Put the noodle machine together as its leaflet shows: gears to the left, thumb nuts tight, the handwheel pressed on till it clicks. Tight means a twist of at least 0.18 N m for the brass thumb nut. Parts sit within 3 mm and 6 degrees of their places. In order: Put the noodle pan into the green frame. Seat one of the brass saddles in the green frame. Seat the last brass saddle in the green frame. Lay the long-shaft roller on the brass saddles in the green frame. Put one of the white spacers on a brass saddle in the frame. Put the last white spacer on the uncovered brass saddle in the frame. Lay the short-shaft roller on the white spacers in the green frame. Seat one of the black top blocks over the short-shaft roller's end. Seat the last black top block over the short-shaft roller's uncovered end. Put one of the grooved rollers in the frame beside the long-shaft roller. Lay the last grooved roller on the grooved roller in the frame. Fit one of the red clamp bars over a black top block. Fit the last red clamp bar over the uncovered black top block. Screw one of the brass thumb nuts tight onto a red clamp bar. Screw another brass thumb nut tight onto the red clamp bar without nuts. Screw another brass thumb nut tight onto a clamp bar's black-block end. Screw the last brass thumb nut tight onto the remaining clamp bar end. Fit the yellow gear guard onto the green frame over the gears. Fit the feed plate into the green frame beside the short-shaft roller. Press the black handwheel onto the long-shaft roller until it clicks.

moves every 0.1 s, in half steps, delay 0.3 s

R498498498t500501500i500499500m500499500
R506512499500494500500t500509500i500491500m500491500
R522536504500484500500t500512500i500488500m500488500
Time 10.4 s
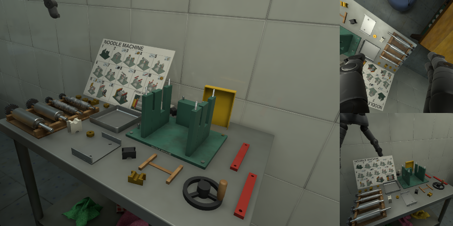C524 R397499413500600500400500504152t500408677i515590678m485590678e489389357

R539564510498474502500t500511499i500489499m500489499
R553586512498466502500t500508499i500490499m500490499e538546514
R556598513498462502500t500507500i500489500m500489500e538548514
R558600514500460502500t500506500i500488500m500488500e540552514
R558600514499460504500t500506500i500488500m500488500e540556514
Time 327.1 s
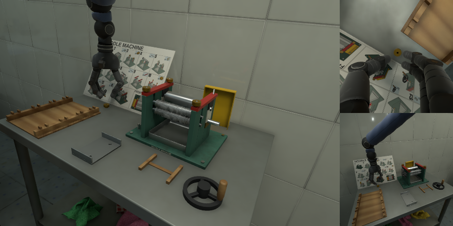C524 R439577469500600500400500502028t500474676i515525678m485524678e483432387

R498552491
R498540498
R496522497
hold
hold
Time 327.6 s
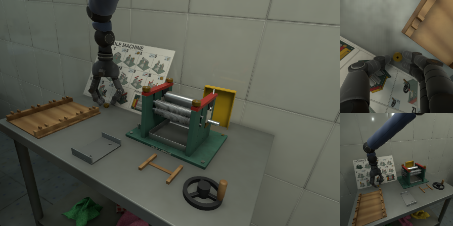C524 R438587468500600500400500502028t500474676i515525678m485524678e481438387

hold
R498498498t500504500i500495500m500495500
hold
Rt500504500i500495500m500495500
Rt500504500i500495500m500495500
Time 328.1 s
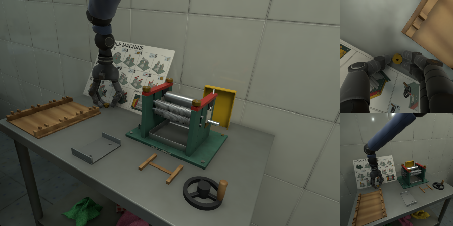C524 R438589468500600500400500502028t500474676i515524678m485524678e480440387

Rt500504500i500495500m500495500
Rt500504500i500494500m500495500
Rt500499500i500500499m500495500
Rt500503499i500497499m500498499
Rt500507498i500495498m500497498
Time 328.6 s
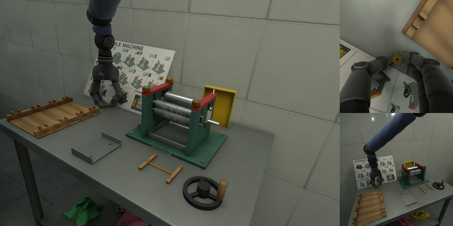C524 R438588468500600500400500502016t500479677i515518679m485517678e480440387

Rt500511496i500492497m500495497
Ri500492497m500494497
Ri500491497
Rm500493498
hold
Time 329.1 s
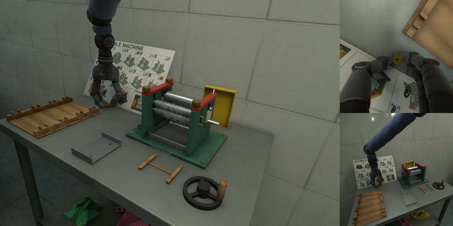C524 R438589468500600500400500502014t500481676i515518678m485516678e480440387

hold
R498470498
R498440498
R500408498e522444502
R499392494e524432501
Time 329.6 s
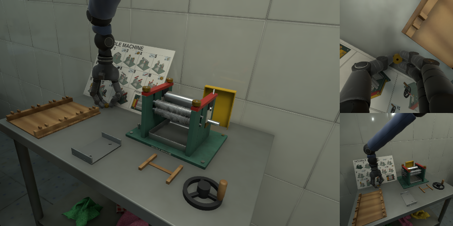C524 R438588468500600500400500502013t500481676i515517678m485515678e480440387

R505380495500494500500e529426498
R515382489498484500500e532428492
R542400476498464500500e546426483
R567420460498442500500e562426474
R583446449498428500500e566436466
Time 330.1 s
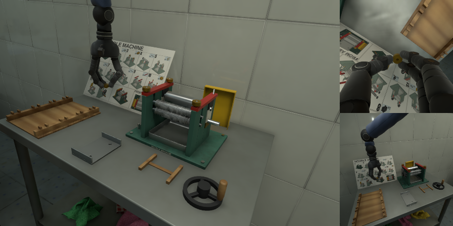C524 R440562468500600501400500499013t500481676i515517678m485515678e489423386

R590464447498420500500e562444463
R590474447498418500500e561454461
R592474447498416500500e559454459
R593474445498416500500e556450456
R591474445500418500500e552454455
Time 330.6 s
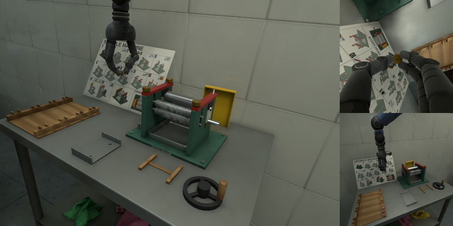C524 R460546456500600501419501442013t500481676i515517678m485515678e507403378

R591474445500420500500e550456453
R591474445498420500500
R590474447498418500500
R590474449500418500500
R588474446500420500500e552480443
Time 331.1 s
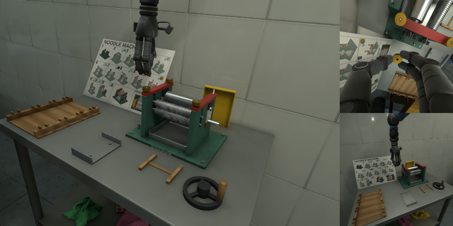C524 R485540442500600501483501401013t500481676i515517678m485515678e524388364

R588474446500422500500e559498438
R583476449500424498500e560508436
R581476451500424498500e556512436
R581476451498424500500e554516433
R581476451498426500500e550516434
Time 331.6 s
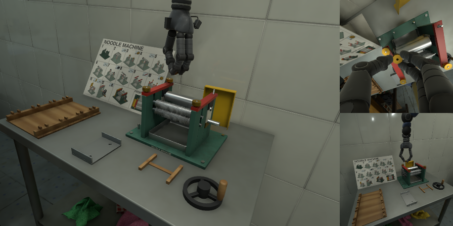C524 R510534428500600501556501417013t500481676i515517678m485515678e540380347

R579476452500428498500e551524431
R574478456500430498500e551538429
R558498463500444498500e542554445
R535530476498466500500e525566474
R515550489498484500500e513568496
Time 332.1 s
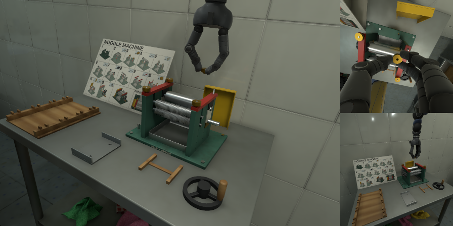C524 R533528415500600501596501473013t500481676i515517678m485515678e556383326

R502552498e505554505
R498534500e500538508
R496510497e502522502
hold
R497496495
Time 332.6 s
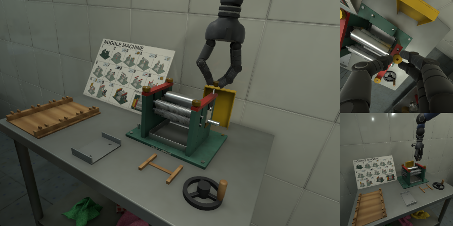C524 R540539411500600500600500496013t500481676i515517678m485515678e563398318

hold
hold
hold
R498496502
hold
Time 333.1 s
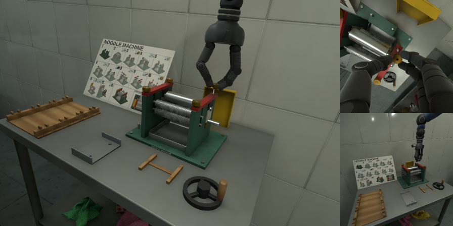C524 R540539411500600500600500495013t500481676i515517678m485515678e563400317

hold
hold
R498496500500496498500
R497496505500490498500
R496496509500486500500e496516511
R498496508500484500500e499520506
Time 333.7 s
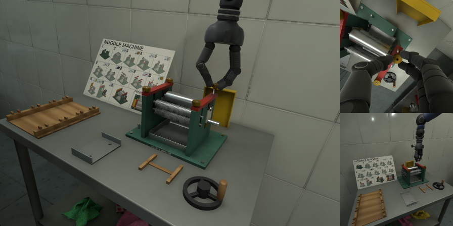C524 R540539411500600500600500496013t500481676i515517678m485515678e563400318

R500498508500480500500e496512509
R498496510500474500500
R498496508500478500500
R498500502500488500500
R496504497
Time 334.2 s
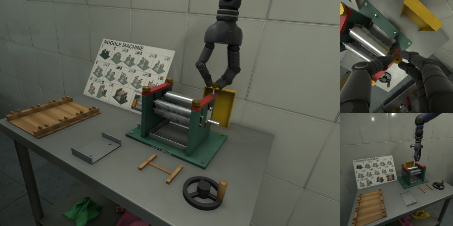C524 R541539414500600500599500512013t500481676i515517678m485515678e562402319

R498506498
R498506498
R498506498
R498508498
R498496498
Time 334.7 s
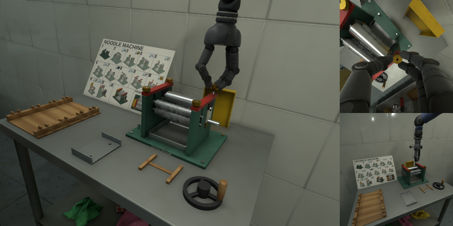C524 R541541415500600500598500520013t500481676i515517678m485515678e561402321

hold
hold
hold
hold
hold
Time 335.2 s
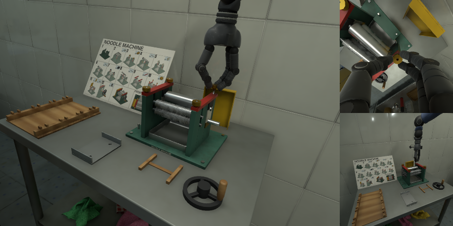C524 R541541415500600500598500520012t500481676i515517678m485515678e561402321

R498490491
R496486487
R495486483
R496488481
R497492485
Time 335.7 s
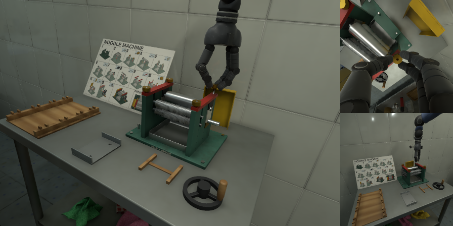C524 R541540414500600500598500520013t500481676i515517678m485515678e562402321

hold
hold
hold
hold
hold
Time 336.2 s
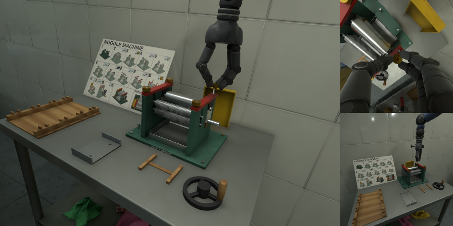C524 R540539412500600500598500520013t500481676i515517678m485515678e563402317

R499494494
hold
hold
hold
R498496502
R497496505
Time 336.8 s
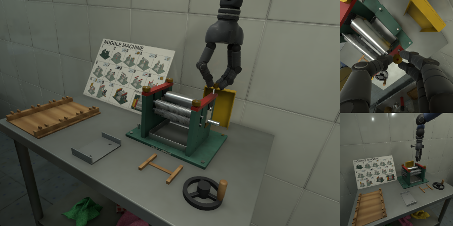C524 R541539411500600500598500520013t500481676i515517678m485515678e563402317

R496496507
R496496507
R498496510
R498498510
R499500506
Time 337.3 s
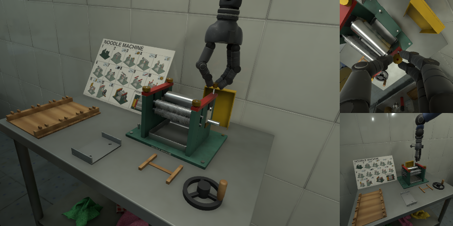C524 R540539413500600500598500520013t500481676i515517678m485515678e563402318

R498502500
R498504498
R498504498
R496504497
R496506497
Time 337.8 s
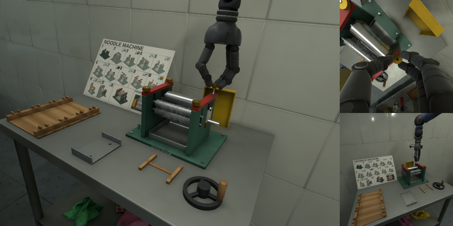C524 R540540415500600500598500520013t500481676i515517678m485515678e562402320

R496508497
R498508498
R498506498
R496502497
R496500497
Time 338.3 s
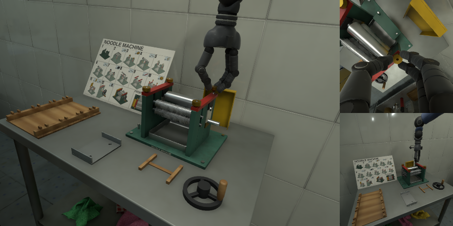C524 R540543415500600500598500520013t500481676i515517678m485515678e561403321

hold
hold
hold
R496496499500522500500
R496496499500548500500
R498496500500572500500e500512502
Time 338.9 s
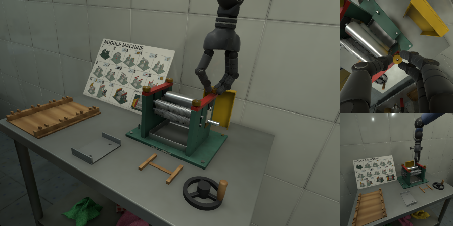C524 R541544415500600500598500520013t500481676i515517678m485515678e561404321

R498496502500592500500
R498496502500598500500
R498496502500600500500
R500496500500598500500e500514502
R500496500500598500500
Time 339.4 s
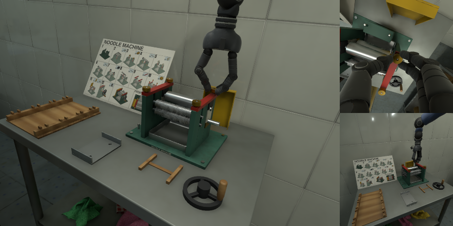C524 R540544415500600500595500469013t500481676i515517678m485515678e562406321

R500496500500598500500
R500496500500598500500
R500496498500598500500e502516500
R500494498500598500500
R500494498500600500500
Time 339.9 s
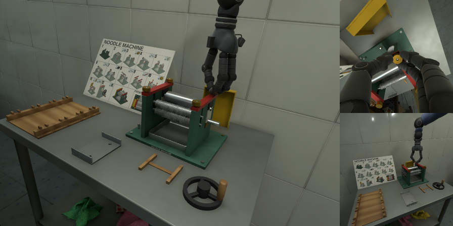C524 R541544416500600500531500405013t500481676i515517678m485515678e563411319

R501496496500598500500
R501494496500594500500e500512502
R501494496498594500500
R499496496500596500500
R499496496500594500500
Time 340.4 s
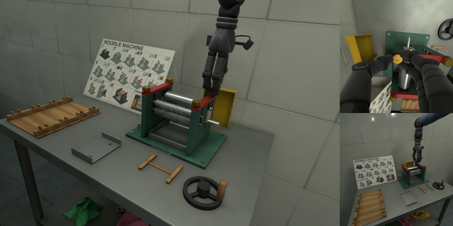C524 R541544416500600501442500418013t500481676i515517678m485515678e564415317

R499494494500594500500e500508502
R499494494500594500500
R497494495500596500500
R497494495500594500500
R497496495500594500500
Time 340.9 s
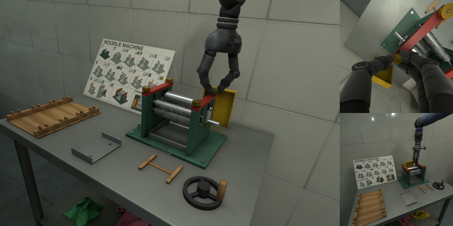C524 R542544415500600500400500493013t500481676i515517678m485515678e564417316

R495496495500594500500e497510504
R495494495500594500500
R495494495500594500500
R495496495500594502500
R495494497500594502500e499510506
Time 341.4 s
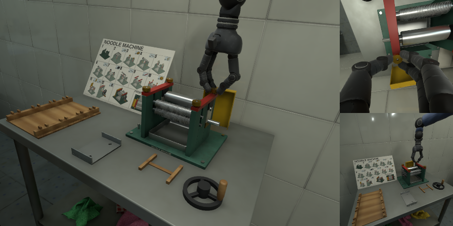C524 R542544415500600501433500574013t500481676i515517678m485515678e565420315

R495494497500594500500
R494494499498594500500
R494494499498594500500
R494494499500590500500t500508497i500492497m500492496e497508504
R494494499500584500500
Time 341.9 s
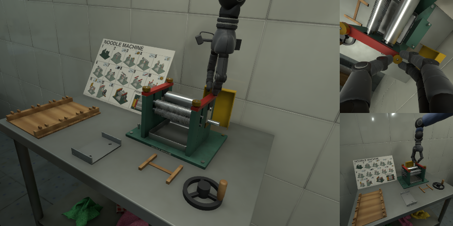C524 R541544414500600501516499599013t500481676i515517678m485515678e565423314

R496494499500558500500
R496494499500526500500
hold
hold
R498496498500500500500
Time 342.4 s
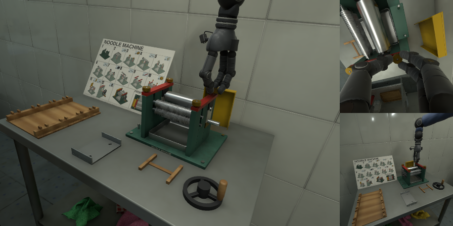C524 R541544414500600500580500560013t500481676i515517678m485515677e565425314

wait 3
R496494499500494500500t500507498i500494498m500495498
R496492499500482498500t500503499i500498499m500498499
R496492499502450498500t500499500i500501500m500501500
R496490497502420500500t500498500i500502500m500502500
R496490497500406500500t500497500i500503500m500503500e496490507
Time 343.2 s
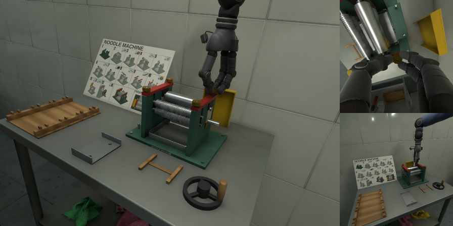C524 R541544414500600500580500559013t500481676i515517678m485515677e565425314

R498492498500404500500t500496500i500504500m500504500e496490511
R498492500500404500500t500496500i500506500m500507500e496490509
R498494498500404500500t500497500i500504500m500508500e498494508
R500496498500404500500m500505500
R502496498500404500500i500501500m500502500
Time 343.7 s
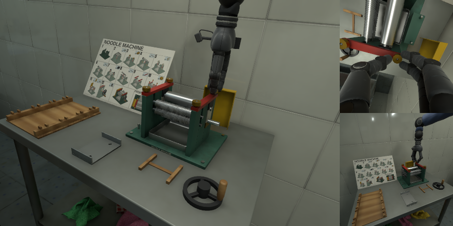C524 R541543414500600500523500597020t500477677i515521678m485519678e565423314

R500494498500406500500
R498498498500404498500e496492511
R498498500502404498500
R498496500500404500500
R498496500500406500500e494490511
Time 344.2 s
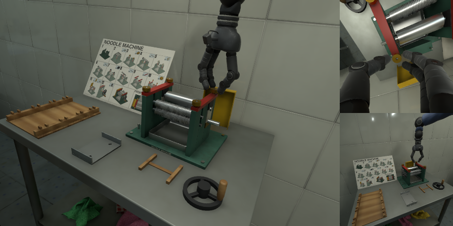C524 R541543415500600500445500583029t500474677i515525678m485526678e565421315

R498496502500406500500
R498496500502404500500
R496498497500404500500
R498494500500404500500e496488511
R496496501502404500500
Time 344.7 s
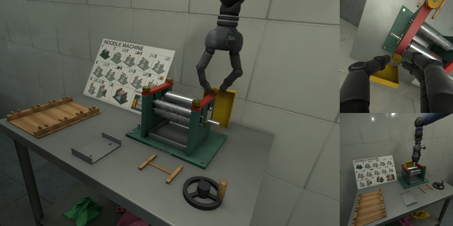C524 R542543415500600500400500499029t500474677i515525678m485526678e564418316

R496494499502404498500
R496494497500406498500e494490511
R495498497500404500500
R494498499500404500500
R496498497500406500500e494490511
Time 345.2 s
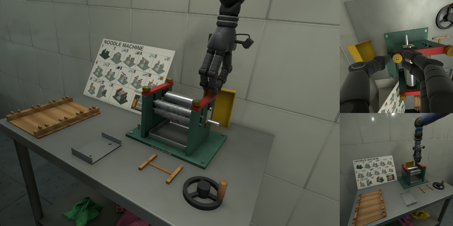C524 R542543416500600500433500426029t500474677i515525678m485526678e564415317

R496494499500404500500
R496494497502404500500
R495496495502406500500e497488505
R497496495500404500500
R496496497500404500500
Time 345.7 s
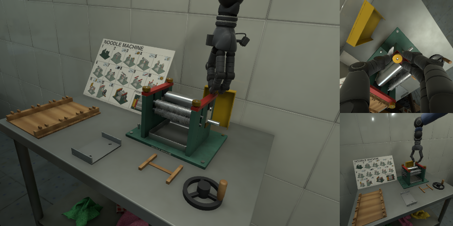C524 R541543416500600500526500404029t500474677i515525678m485526678e563411319

R496498497500404500500
R496496497502406500500e494484511
R497494495502414500500
R497494495500428500500
R499498496500458500500
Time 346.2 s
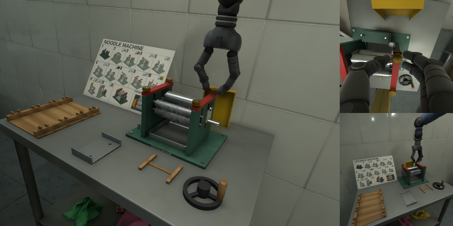C524 R541543415500600500588500453029t500474677i515525678m485526678e562408320

hold
hold
hold
R498498500500502498500t500505500i500494500m500496500
R498500500500504498500
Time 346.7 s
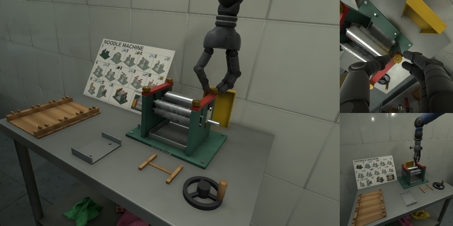C524 R540543415500600500599500513029t500474677i515525678m485526678e562405321

R498500500500504500500t500505500m500496500
R498498498500506500500t500505500i500494500m500496500
R498496498500516500500t500502500i500494500m500496500
R498496498500528500500t500499500i500494500m500496500
R498498500500556500500t500499499i500499499m500496500
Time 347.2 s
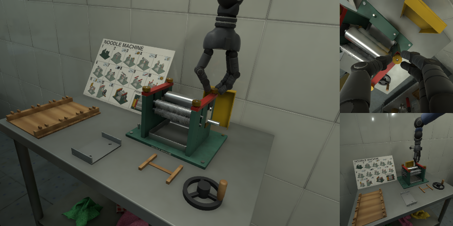C524 R541544415500600500600500510019t500479677i515519678m485522678e562405321

R498498500500584500500m500495500
R498498498500598500500t500504499i500497499m500498499
R498496500500598498500t500508498i500494498m500496498
R496496499500598498500t500512496i500491497m500494497
R496496499500598500500m500492497
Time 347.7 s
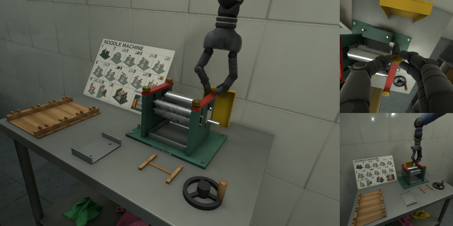C524 R541544415500600500591500459017t500478677i515516678m485518679e562408320

R498496500500600500500e499508506
R498496498500600500500t500509497
R498494500500598500500
R498496500500596500500
R498496500500596500500e498510502
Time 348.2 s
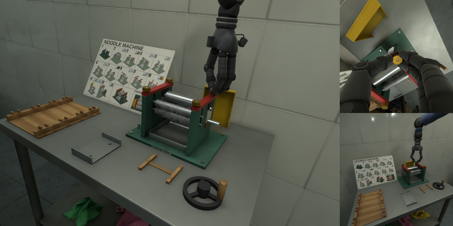C524 R541544416500600500521500402014t500480676i515515678m485519678e563412319

R498496500500596500500
R498494500500594500500
R498494500500594500500
R498496500500594500500e499514504
R498494500500594500500
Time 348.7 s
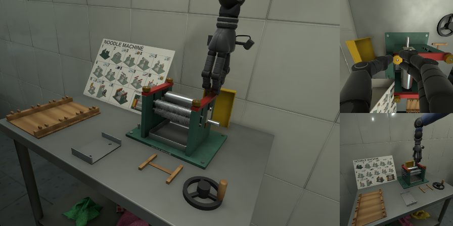C524 R542544415500600500436500424014t500480676i515515678m485519678e563415318

R498494500500596498500
R498496500500594498500e498510500
R498494500500594500500
R498494502502596500500
R498496500502596500500
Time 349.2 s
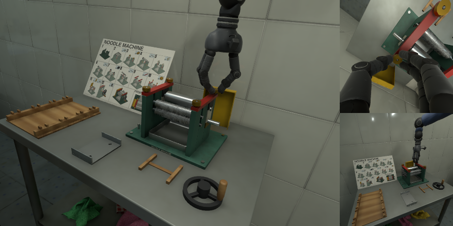C524 R542544415501600500400501502014t500480676i515515678m485519678e564419316

R498494500500596500500e498512502
R498494502500594500500
R498496502500594498500
R498494500500594498500e500512502
R498494500500596500500
